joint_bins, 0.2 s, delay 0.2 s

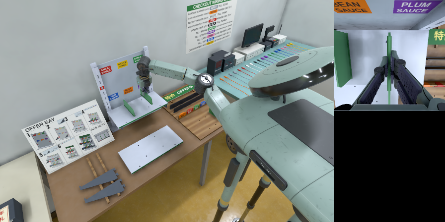R joints 6 109 -88 57 -83 92 41, 856 274 234, 21 5 -98, 21 -98 0, 3. Torso joints 616. Base. Camera -163 526 983, 69 -28 -66, -41 -91 -5

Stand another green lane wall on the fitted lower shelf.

128 127 127 128 128 127 128 0 128 128 128 128
